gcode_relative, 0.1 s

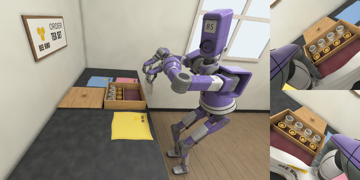R 463 -253 227, 0 0 -100, 100 -1 0, 0, tips 11 46 122, 17 57 126, 4 59 123, -12 53 122. L 464 -72 226, 0 0 -100, -100 0 0, 0, tips 12 -44 122, 21 -52 126, 3 -55 124, -13 -48 122. Base. Camera 723 815 648, -13 -86 -49, -99 10 10

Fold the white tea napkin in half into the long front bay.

T1 G91 G1 X1.0 Y0.3 Z-8.5
T2 G91 G1 X1.1 Y0.7 Z-8.5
